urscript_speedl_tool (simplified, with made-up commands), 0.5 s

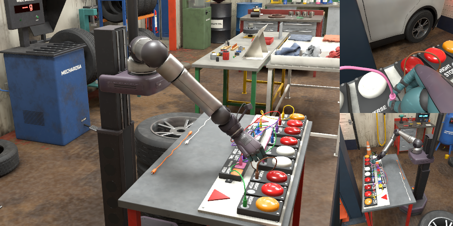R 347 702 1467, 52 81 28, 38 7 -92, 1, tips 12 35 125, 17 56 126, 7 45 63, -10 43 56, -22 42 51. Base. Camera 764, -1 33 94, 100 2 0

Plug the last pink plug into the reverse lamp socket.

speedl(in_tool([-0.003, -0.001, 0.003, -0.04, 0.00, -0.02]), a=5)
rq_move(255)
set_thumb([0.000, 0.022, -0.010])
set_index([0.005, -0.022, -0.013])
set_middle([0.000, 0.000, 0.000])
set_ring([0.000, 0.000, 0.000])
set_little([0.000, 0.000, 0.000])
set_base([0.000, 0.000, 0.000])
